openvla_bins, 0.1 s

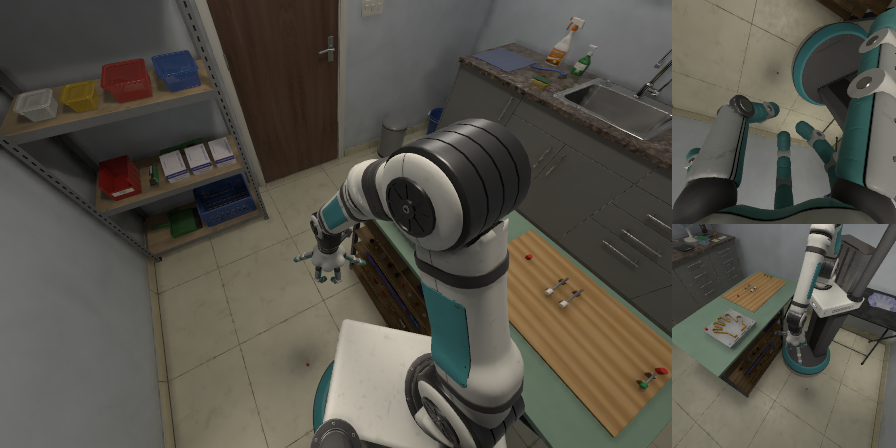R -23 161 806, -1 65 76, -5 76 -65, 30, tips 0 -23 146, 111 -36 131, 14 19 147, -14 19 147, -113 -36 129. Base. Head 12 54. Camera 1699, 0 -58 -81

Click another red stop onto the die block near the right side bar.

128 128 128 128 128 128 49 128 128 128 128 128 128 128 128 128 128 128 128 128 128 128 128 128 140 128 128
